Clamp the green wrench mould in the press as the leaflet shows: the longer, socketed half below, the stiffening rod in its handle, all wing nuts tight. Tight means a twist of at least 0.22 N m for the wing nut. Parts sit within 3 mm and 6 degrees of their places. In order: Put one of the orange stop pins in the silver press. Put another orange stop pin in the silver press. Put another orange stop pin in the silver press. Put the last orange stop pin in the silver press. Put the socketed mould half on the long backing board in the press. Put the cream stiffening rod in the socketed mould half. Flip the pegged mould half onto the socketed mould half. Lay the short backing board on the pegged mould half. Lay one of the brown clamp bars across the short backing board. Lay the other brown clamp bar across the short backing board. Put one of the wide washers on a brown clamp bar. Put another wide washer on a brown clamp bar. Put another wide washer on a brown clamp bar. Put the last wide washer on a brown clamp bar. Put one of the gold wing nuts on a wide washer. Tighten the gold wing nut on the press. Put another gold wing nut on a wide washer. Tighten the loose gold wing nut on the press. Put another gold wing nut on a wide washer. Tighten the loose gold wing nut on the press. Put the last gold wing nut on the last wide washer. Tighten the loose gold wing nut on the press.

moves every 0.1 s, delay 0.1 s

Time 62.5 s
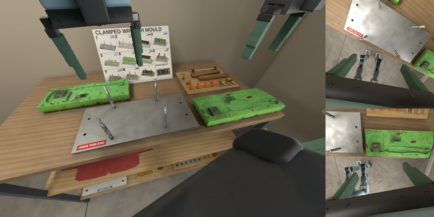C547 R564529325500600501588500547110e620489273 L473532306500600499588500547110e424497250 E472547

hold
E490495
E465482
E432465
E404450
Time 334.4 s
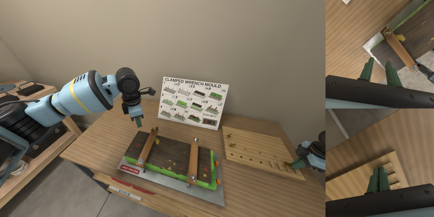C540 R660640305500600500449500414003e644557235 L470596334503600506539504408030e400556296 E500540

L440486483503467496500
L440487484503467497500
L439487484503466497500e457492456
L440487483503467496500e460490452
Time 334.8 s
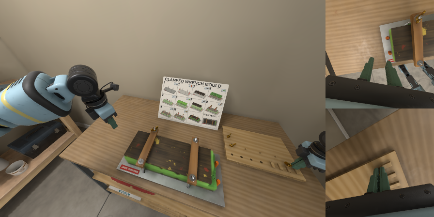C540 R660640305500600500449500414003e644557234 L443590327504599513579505439030e378555280 E500540

L441487484503468496500
L448490486502472497500
L458491488502477498500
L471494492501484499500
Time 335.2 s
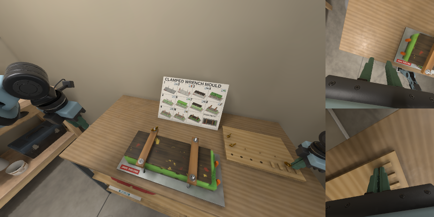C540 R660640305500600500449500414003e644557234 L418585320502598519598501482030e362552259 E500540

L483496495501491499500
L492498498500496500500
hold
R500500500 L500500501500500500500
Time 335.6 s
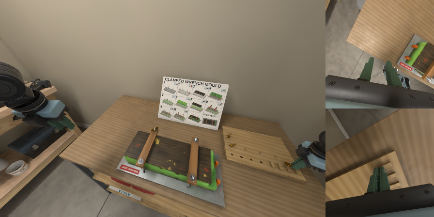C540 R660640305500600500449500414003e644557234 L409583318500598520600500499030e359551251 E500540

hold
hold
R501499503
R502497508e499499509
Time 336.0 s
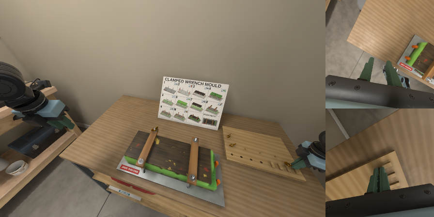C540 R660640305500600500449500414003e644557234 L409583318500598521600500499030e359551251 E500540

R503498512
R504500513
R503502510
R502502507500500500525
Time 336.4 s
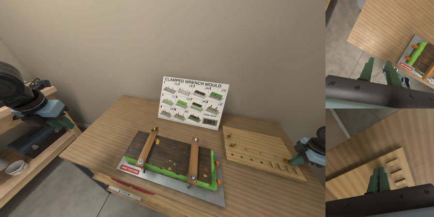C540 R661639309500600500449500414003e643558238 L409583317500598521600500499030e359551251 E500540

hold
hold
hold
R500501500
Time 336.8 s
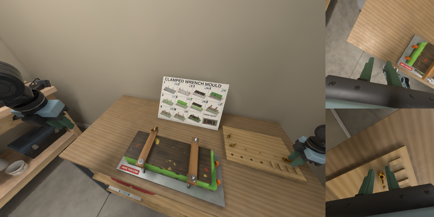C540 R662639311500600500449500414028e643558240 L409583317500598521600500499030e359551251 E500540

R497502502
R493503505
R491504505
R492505504
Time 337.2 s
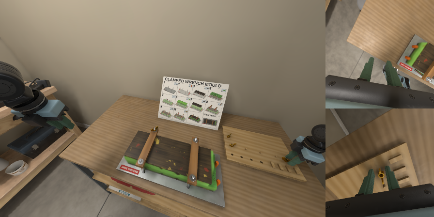C540 R660640312500600500449500414028e643559241 L409583317500598520600500499030e359551251 E500540

hold
R499501501
R500500500500500500472
hold
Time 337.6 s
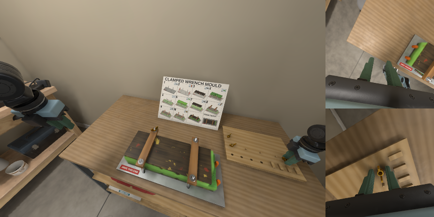C540 R658641313500600500449500414028e642560242 L409583317500598520600500499030e359551251 E500540

hold
hold
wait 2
R500493500
R499486500500499500500
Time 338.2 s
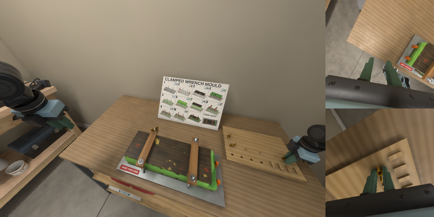C540 R658641313500600500449500414015e642560242 L409583317500598520600500499030e359551251 E500540

R495480499500496500500
R488478498500492500500
R475482495500483501500
R464487492500475501500
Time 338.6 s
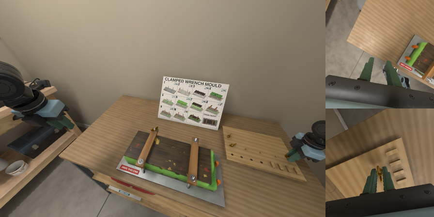C540 R655633312500600500455500411015e643557239 L409583317500598521600500499030e359551251 E500540

R454488491500468500500
R448487490500464500500
R446486489499463501500
R446486489499463501500
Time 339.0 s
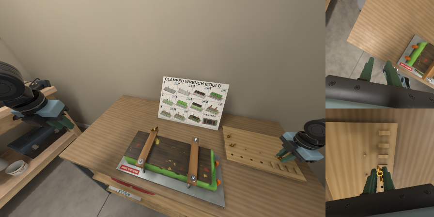C540 R636628308501600501500501400015e645554234 L409583317500598520600500499030e359551251 E500540

R446486489499463501500
R446487489499462501500
R446486490500462501500
R446486490500463501500
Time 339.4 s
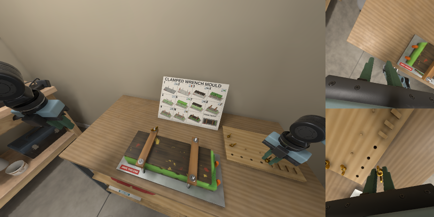C540 R613622304500600500554500416015e644554235 L409583317500598520600500499030e359551251 E500540

R446486489499463501500e495502521
R446487489499463500500
R446486489500463500500
R446487489500463501500
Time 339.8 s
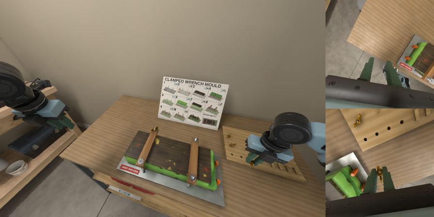C540 R589616300500600500591500459015e642556244 L409583318500598521600500499030e359551252 E500540

R447486490500463501500
R447486489499462500500e478504544
R447486489499463500500
R447486490500463500500
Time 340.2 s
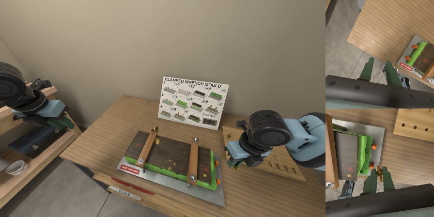C540 R565610295500600500599500515015e634559262 L409583318500598520600500499030e359551252 E500540

R447487489500463501500
R448487489500464501500
R455489491499469500500
R464491493500475500500e464494528
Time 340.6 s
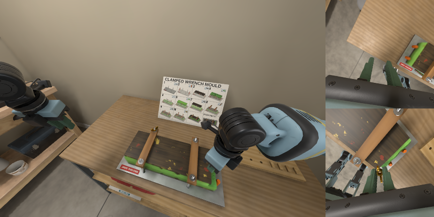C540 R542604290500600500575500566015e617560282 L409583318500598520600500499030e359551252 E500540

R475494495500483501500
R485496497500489501500
R494498498
R498499500500499500500
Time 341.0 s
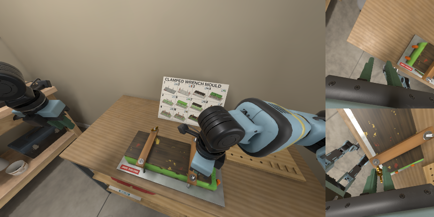C540 R530601288500600500553500585015e605558291 L409583318500598520600500499030e359551252 E500540

R500500500
hold
R500501500
R499505499
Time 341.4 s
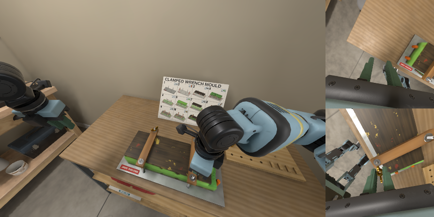C540 R529601288500600500552500585015e605558292 L409583318500598521600500499030e359551251 E500540

R498509497
R497515496
R496518496
R497516497
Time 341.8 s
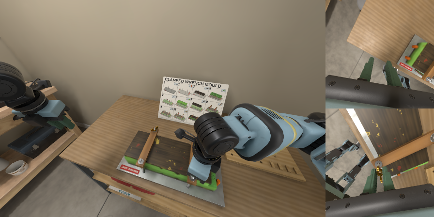C540 R528606286500600500552500585015e604561292 L409583318500598520600500499030e359551251 E500540

R499512499
R500508500
R500506500
R500503500
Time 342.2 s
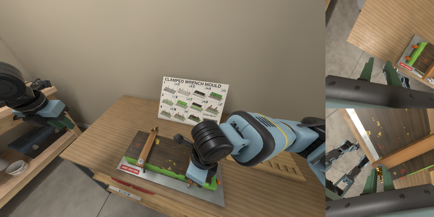C540 R527611286500600500552500585015e604564291 L409583318500598520600500499030e359551251 E500540

hold
hold
R500503500
R500507500
R500508500
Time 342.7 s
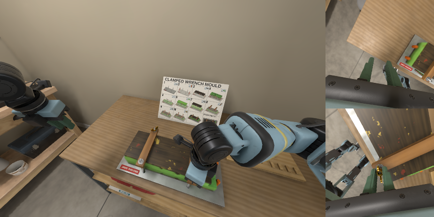C540 R527612286500600500552500585015e604565291 L409583318500598521600500499030e359551251 E500540

R501507500500500500539
R503500503
R505496507
R505492509
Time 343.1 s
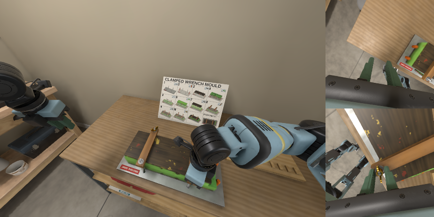C540 R528613287500600500552500585038e605566290 L409583318500598520600500499030e359551252 E500540

R503495508500499500500
R493498513500495500500
R485500518500491500500
R491500520500488500500
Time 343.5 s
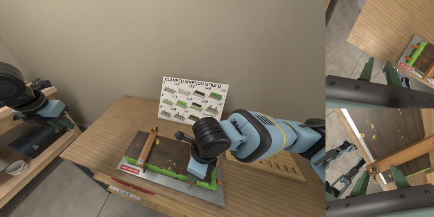C540 R527612292500600499548500588054e602565292 L409583318500598521600500499030e359551252 E500540

R504500519500488500500
R517500512501489500500
R524500502501488500500
R521500491500488500500
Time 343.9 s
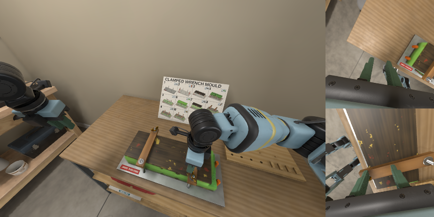C540 R529612298500600500533500594054e605564291 L409583318501598521600500499030e359551251 E500540

R514501483500488500500
R501501480500488500500
R487500481500488500500
R475500488499488500500e475499516
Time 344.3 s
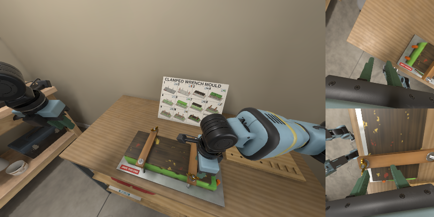C540 R534612292500600500516500599053e610563287 L409583318500598521600500499030e359551251 E500540

R469500497499488500500
R472500509500488500500
R480501517500488500500
R495500520500489501500
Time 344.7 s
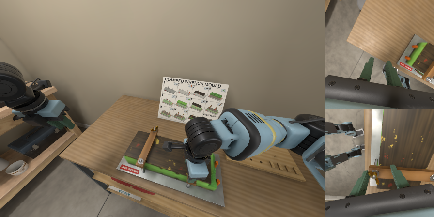C540 R523612291501600500497500600054e599563294 L409583318500598520600500499030e359551252 E500540

R508500519500489501500
R519500512501488501500
R524500503501488500500
R520500492500488500500
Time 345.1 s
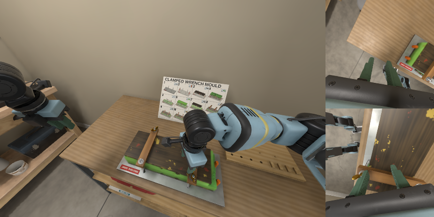C540 R527612298500600500477500597054e605562291 L409583318501598521600500499030e359551251 E500540

R511500483500488500500
R497500478500488500500
R484501477499488499500
R474501484499488499500
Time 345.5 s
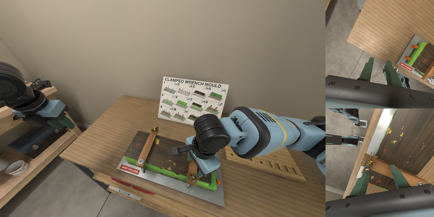C540 R529612292500600501462499592054e606562290 L409583318500598520600500499030e359551251 E500540

R470500493499488500500
R476500505500489500500
R486500514500489501500
R499500520500488501500
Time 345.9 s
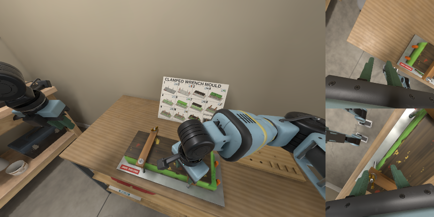C540 R519612289501600500445501584055e595563296 L409583318500598520600500499030e359551252 E500540

R511500521500488500500
R519500514500489500500
R522500504501489500500
R517501490501488500500e517495492
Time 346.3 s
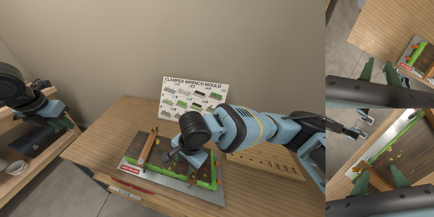C540 R522612296501600499431501573054e599562294 L409583318501598521600500499030e359551251 E500540

R508501479500488500500
R497500473499488500500
R486500473499488500500
R478500480500488500500
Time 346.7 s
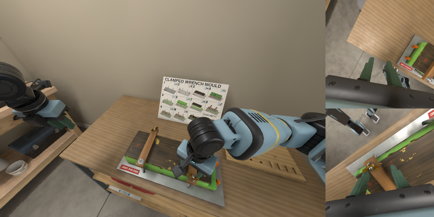C540 R525612290500600500419500559054e602561293 L409583318500598520600500499030e359551251 E500540

R476500491500488500500
R481500506500488500500
R488501517500488500500
R500501523500488500500
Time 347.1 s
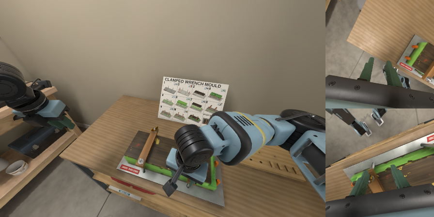C540 R517613286501600500410500543054e592562297 L409583318500598520600500499030e359551252 E500540

R510500522500488500500
R518500514500488501500
R520500500500488501500
R515500485501489500500
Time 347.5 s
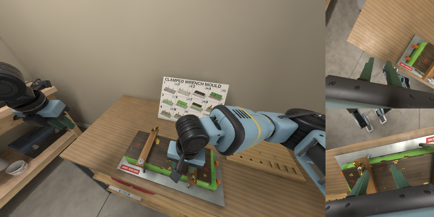C540 R520613293500600499403500526054e597561295 L409583318501598521600500499030e359551251 E500540

R509501477500489499500
R511504482500493499500
R514506490500498500469
R510504497
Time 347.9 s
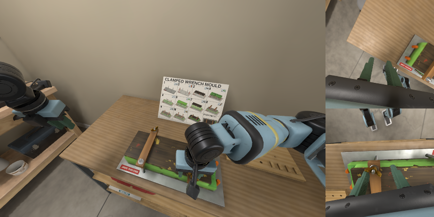C540 R525614287501600500401501511054e601561293 L409583318501598520600500499030e359551251 E500540

R504502500
hold
R500501500
R500501500499500500477
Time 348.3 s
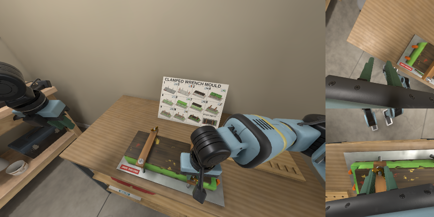C540 R528615286500600501401500511023e604562291 L409583318500598520600500499030e359551251 E500540

R500500500
hold
hold
R500500500500504500500
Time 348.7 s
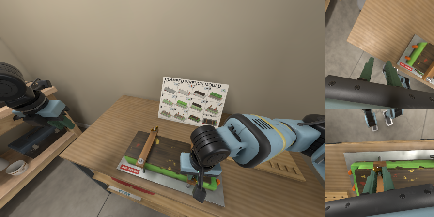C540 R528615286500600500401500511015e604562291 L409583318500598520600500499030e359551252 E500540

R500500500500523499500
R500500500500543499500e499502501
R500500500500551499500
R500500500500553499500
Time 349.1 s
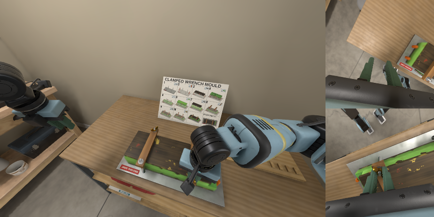C540 R528615286500600500415500552015e604562291 L409583318500598520600500499030e359551251 E500540

R500500500500554499500
R500500500500554499500
R500500500500553499500e499504500
R500499500500553499500
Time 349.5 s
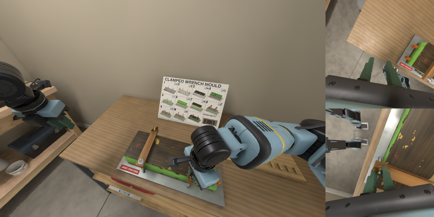C540 R528615286500600500480500598015e604566290 L409583318500598521600500499030e359551251 E500540

R500499500500553499500
R500499500500554500500
R500499500500554500500
R500499500500550500500e499504499
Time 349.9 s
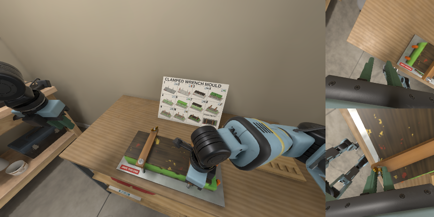C540 R528615286500600500557500582015e604568290 L409583318500598521600500499030e359551251 E500540

R500499500500531500500
hold
hold
hold
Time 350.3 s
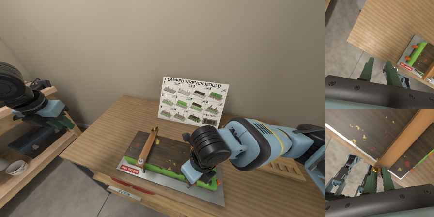C540 R527615286500600500583500556015e604570289 L409583318500598520600500499030e359551251 E500540

hold
hold
R499498500
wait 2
R499498500500520500500
R499498500500540500500
R499498500500547500500
R499498500500545500500
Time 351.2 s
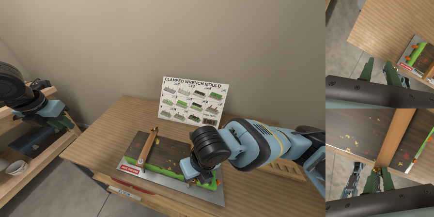C540 R528615286500600500598500521015e604571289 L409583318500598520600500499030e359551251 E500540

R499498500500528500500
R499498500499511500500
hold
hold
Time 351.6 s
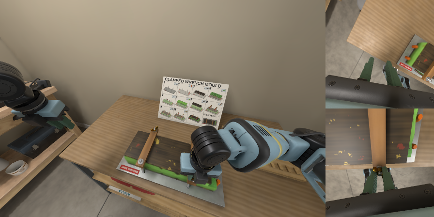C540 R528615286500600500599500489015e603573289 L409583318500598521600500499030e359551251 E500540

R499498500500519500500e500497501
R499498500500534500500e501488503
R499498500500525500500
R499498500500511500500
